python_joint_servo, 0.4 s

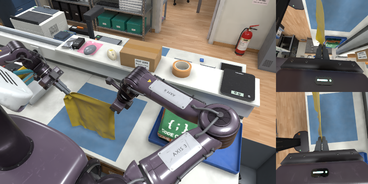R joints 104 38 -100 112 -56 15 80, 449 6 299, 3 48 -87, 100 -2 3, 2. L joints 123 79 -124 106 -62 43 -144, 445 267 309, 3 -70 -72, 100 2 3, 2. Torso joints 870. Base. Camera -15 -320 975, 64 28 -72, 40 -92 -1
right.servo_j([1.817, 0.661, -1.741, 1.948, -0.970, 0.257, 1.399])
right.gripper.move(0.002)
left.servo_j([2.144, 1.386, -2.159, 1.842, -1.075, 0.750, -2.514])
left.gripper.move(0.002)
torso.move(0.870)
base.move(0.000, 0.000, 0.000)

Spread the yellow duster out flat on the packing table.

right.servo_j([1.844, 0.565, -1.797, 1.728, -0.967, 0.244, 1.238])
right.gripper.move(0.000)
left.servo_j([2.064, 1.199, -2.120, 1.692, -0.928, 0.678, -2.479])
left.gripper.move(0.005)
torso.move(0.869)
